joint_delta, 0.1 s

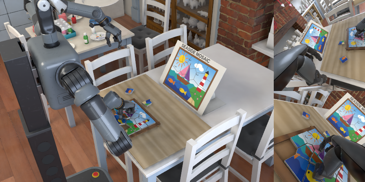R joints 15 40 -78 119 -14 -66 72, 360 -3 764, 1 1 -100, 94 35 2, 23, tips 17 19 108, 26 72 109, 6 45 64, -14 43 56. L joints 80 114 -91 125 119 -39 -30, 475 352 1018, -1 0 -100, -71 70 0, 30, tips 16 -15 124, 26 -78 125, 6 -44 75, -13 -40 66. Torso joints 681. Base. Camera -150 -1223 1903, 35 73 -59, 88 -47 -6

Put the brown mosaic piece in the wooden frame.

R498498499492496506502485t501507498i499493497m500500500r500500501 Lt500500500i500500500m500500500r500500500 B500500500
